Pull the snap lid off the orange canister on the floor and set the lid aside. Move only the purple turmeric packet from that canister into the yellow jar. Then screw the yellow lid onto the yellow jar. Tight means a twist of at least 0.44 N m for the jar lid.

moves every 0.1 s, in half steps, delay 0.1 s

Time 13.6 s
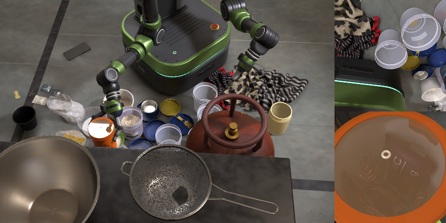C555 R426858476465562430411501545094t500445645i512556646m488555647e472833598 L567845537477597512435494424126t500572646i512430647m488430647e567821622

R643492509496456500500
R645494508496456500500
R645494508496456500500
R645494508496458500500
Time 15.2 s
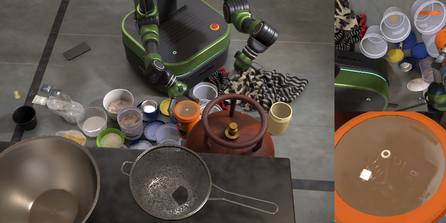C555 R514855495532556424408498460094t500445645i512556646m488555647e466830616 L560822519477597512435494424126t500572646i512430647m488430647e568807602

R622494578497460502500
R624494577496460500500
R623494575497462499500
R614494571497464499500
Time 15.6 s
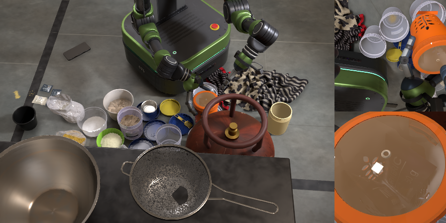C555 R536855508549555432420495440094t500445645i512556646m488555647e460830614 L560822518477597512435494424126t500572646i512430647m488430647e568806601

R602494564497466499500
R580494550498472501500
R560494536498480501500
R537496522500488500500
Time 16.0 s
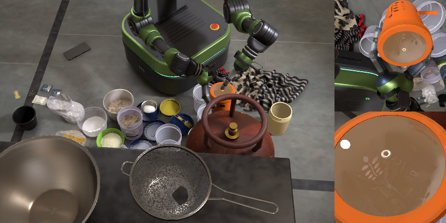C555 R552854518559554440432494427094t500445645i512556646m488555647e459831609 L560822519477597512435494424126t500572646i512430647m488430647e568806601

hold
hold
hold
hold
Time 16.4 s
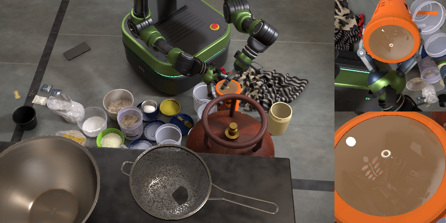C555 R555854520561554443435494425094t500445645i512556646m488555647e459831608 L560822519477597512435494424126t500572646i512430647m488430647e568806601

hold
L495530503
L489562505499502498500t500496500i500503500m500503500
L484586508t500494502i500504501m500504501
L483590506t500498500i500502500m500502500
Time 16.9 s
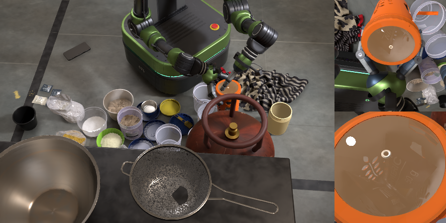C555 R555854520562554443435495424094t500445645i512556646m488555647e459831608 L559825519477597512435494424124t500571646i512430647m488430647e567808602

L485578507499500498500t500494502i500504501m500504501
L487564506t500486502i500510502m500510502
L490546506t500499500i500501500m500501500
L493530504t500496500i500503500m500503500
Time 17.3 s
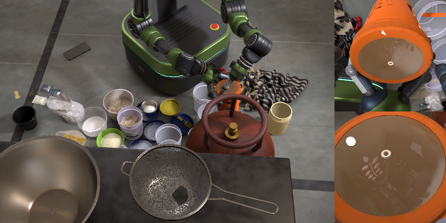C555 R555854520562554443435495425094t500445645i512556646m488555647e459831608 L557838520478597512434495425111t500563648i512436648m488436648e565812607

Lt500508497i500494498m500494498
L499508503t500507497
Lt500508497
Lt500497499i500502499m500502499
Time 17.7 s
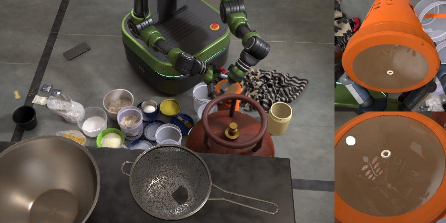C555 R555854520561554443435494425093t500445645i512556646m488555647e459831608 L556842520478597512434495425118t500569645i512433647m488434647e565813608

Lt500494501i500504500m500504500
Lt500493501i500504500m500504500
Lt500493501i500505500m500505500
Rt500529499m500478500 Lt500499500
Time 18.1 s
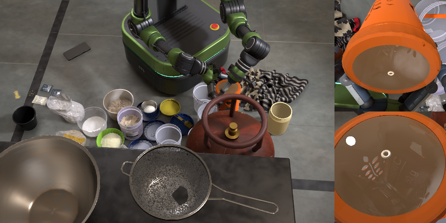C555 R555854520562554443435494424093t500445645i512556646m488555647e459831608 L556843520478597512434495425109t500564645i512438647m488438647e565813608

Li500504500m500504500
Lt500498500i500499500m500501500
Lt500487502i500507501m500507501
Lt500476502i500515502m500515502
Lt500469501i500522502m500522502
Lt500471501
Lt500471500i500524501m500523501
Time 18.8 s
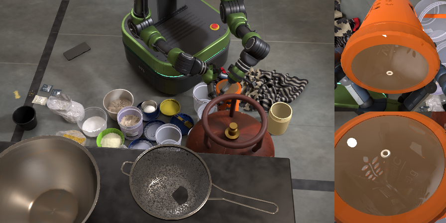C555 R555854520561554443435494424093t500445645i512556646m488555647e459831608 L556843520478597512434495425103t500560645i512440647m488440647e564813608

Lm500524501
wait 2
L499492503
L499486503
L499480505
L499472505
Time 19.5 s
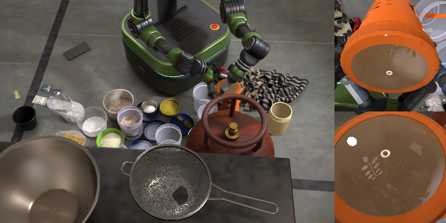C555 R555853520562554443435494424093t500445645i512556646m488555647e459831608 L556842520479597512434495425103t500559645i512440647m488440647e564813608

L499464505
L499462505
L499466505
R495496496 L499472503
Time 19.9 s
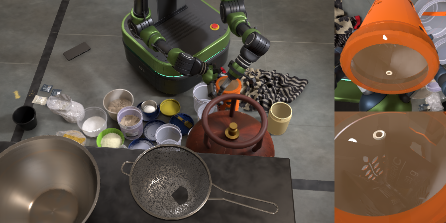C555 R555854520561554443435494425093t500445645i512556646m488555647e459831608 L555837521478597512434495425102t500559645i512440647m488440647e565813608

R473494479500510500500 L515474491
R445490456500518500500 L530478480500498500500
R419486437500528500500 L531492479501496502500
R405484424500532500500 L520512490504492502500
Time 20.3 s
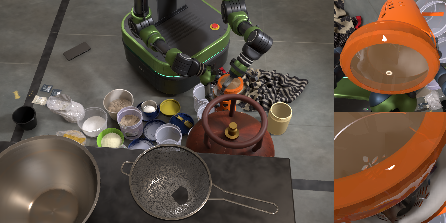C555 R548853515557554439429495429093t500445645i512556646m488555647e460831610 L558833519478597512435495424102t500559645i512440647m488440647e566810605

R396482418498536501500 L495542510505488504500
R394482417498536501500 L474568530505484504500
R398482421498534501500 L455590546506482506500
R410482428499532498500i500477499 L445604557508480505500
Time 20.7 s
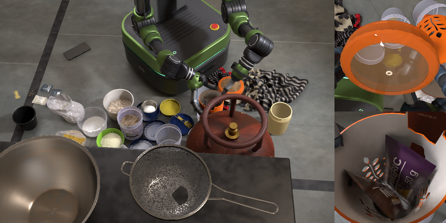C555 R534852503546555430419494442094t500444645i512555647m488554647e462831612 L557839520475596512440495420103t500560645i512441647m488440647e566812607

R428478439498528497500 L444618567512478504500i500519501m500520501
R444474447499524494500t500534499i500481499 L444630576515478502500i500515500
R464474461 L442640582518478503500t500458505m500510500
R483494487 L437616566511478503500t500470502i500523500m500521500
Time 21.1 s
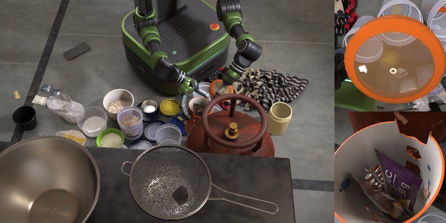C555 R523849494537553424412493452095t500442645i512553646m488556647e465831611 L548857530470594513449496414102t500562644i512443647m488444647e561821619

L444606558509482504500
L453600550508484505500
L465588538505488504500
L474574527504490502500
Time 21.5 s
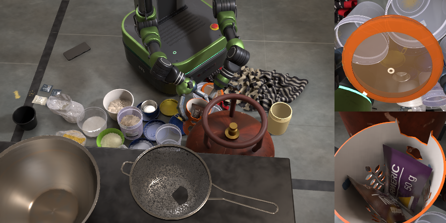C555 R521849493536554424411495454096t500442645i512554646m488556647e466831611 L539875539466593515459500409102t500561645i512442647m488443647e557827633

L486556516
L492538507
hold
L498510501
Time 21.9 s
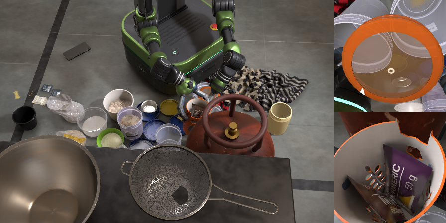C555 R521849493536554424411495454096t500442645i512554646m488556647e466831611 L537883541465593515461500408102t500561645i512442647m488443647e556828635

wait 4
Lt500474501i500526500m500524500
hold
L502498499
hold
hold
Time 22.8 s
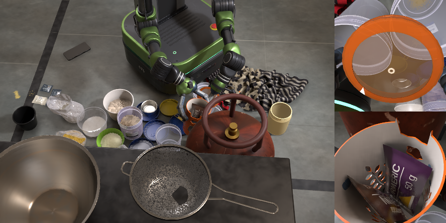C555 R521849493536554424411495454096t500442645i512554646m488556647e466831611 L537884541465593515461500408102t500562644i512443647m488444647e556828635

L500498500
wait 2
L495508503497500488500
L491520505493500474500
L488530507492500463500
L488532507490500457500
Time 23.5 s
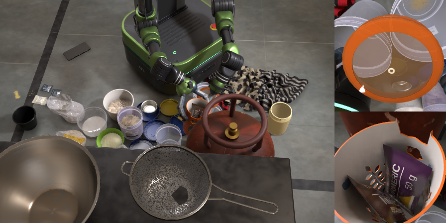C555 R521849493536554424411495454096t500442645i512554646m488556647e466831611 L536886541472595513461502408102t500562644i512443647m488444647e555828637

L490532503492500463500
L493530504491502470500t500475501i500527501m500525501
L497524502
L497518502497500490500t500481502i500520501m500518501
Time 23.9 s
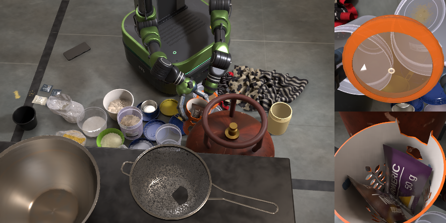C555 R521849493536554424411495454096t500442645i512554646m488556647e466831611 L535891542491599509462505408102t500562644i512443647m488444647e552829639

Lt500493501i500506500m500505500
Lt500500501i500498500m500498500
L500500500500500500500t500501501i500497500m500497500
Lt500502500i500496500m500496500
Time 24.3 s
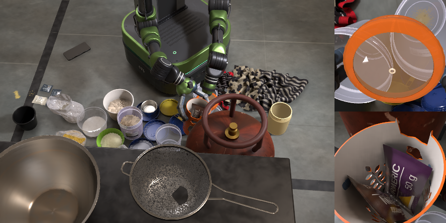C555 R521849493536554424411495454096t500442645i512554646m488556647e466831611 L535893542494600508462505408104t500564644i512442647m488443647e552829639

Lt500503500i500496500m500496500
Lt500507501i500492500m500491500
Lt500505501
Lt500502501
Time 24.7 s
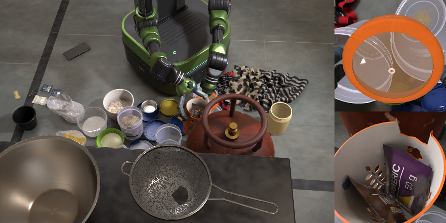C555 R521849493536554424411495454096t500442645i512554646m488556647e466831611 L535893542494599508462505408118t500570645i512435647m488435647e552829639

Lm500498499
L500494500t500499500i500499499
L501468502t500499500
L504438502t500496500i500503500m500504500
L515412505496498500500t500488500i500511500m500512500
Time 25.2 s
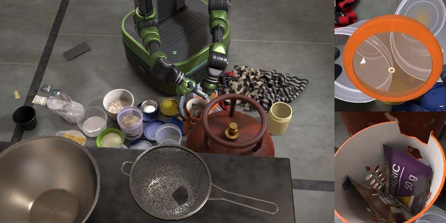C555 R521849493536554424411495454096t500442645i512554646m488556647e466831611 L535891542494599508462505408121t500570645i512432647m488432646e552829640

L529400508489498502500t500488500i500512500m500512500
L550396517482494504500t500488500i500511500m500512500
L572398522474492504500t500488500i500511500m500512500
L592402528468490505500t500488500i500512500m500512500
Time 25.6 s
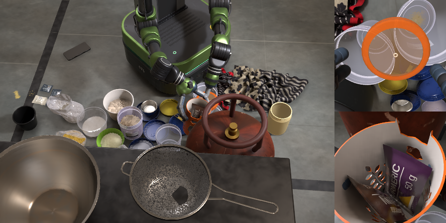C555 R521849493536554424411495454096t500442645i512554646m488556647e466831611 L540875543492600501464498407094t500556646i512445647m488446647e554831646

R505498504498500501500 L606408532464490506500t500488500i500512500m500512500
R530494519489498502500 L612412535459488506500t500488500i500512500m500512500
R562490537479496504500 L615414535459488506500t500488500i500512500m500512500
R591488553469494503500 L616414537458488507500t500488500i500512500m500512500
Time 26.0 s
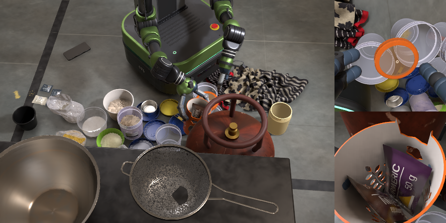C555 R522849494536553423411494454096t500443645i512554646m488556647e465831611 L554863546489598484468482407068t500543646i512457647m488459647e555832655

R606486562462494502500 L618414536458488507500t500488500i500512500m500512500
R613486567459492502500 L618416536458488507500t500488500i500512500m500512500
R618486571457492503500 L617416534459486506500t500488500i500512500m500512500
R621486572457492503500 L617416534458486504500t500487500i500512500m500512500
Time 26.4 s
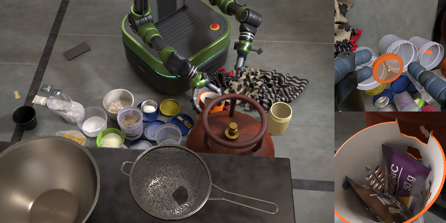C555 R540847503537537415413482454096t500442645i512554646m488556647e455829613 L575847552486590459477457413036t500527646i512473647m488474647e554833665

R621486572457490503500 L614416534458486504500t500497500i500502500m500501500
R621484572457490503500 L607422533461488505500t500492497i500506498m500506498
R622482573457490503500 L595430529465490505500t500497500i500504500m500504500
R624482572459490502500 L575444523472492503500i500505500
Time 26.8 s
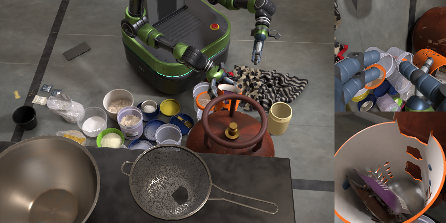C555 R559845513540518410415469456096t500442645i512554646m488556647e452830605 L592835556487578439484438423019t500517645i512481646m488482646e553833666

R624482572459490502500 L554458516480494503500t500499501i500503501m500503501
R624484572457490503500 L532476511488496503500t500495498i500504499m500504499
R622484573457490503500 Lt500487495i500509497m500510497
R613484570459490502500 Lt500501500i500501500m500501500
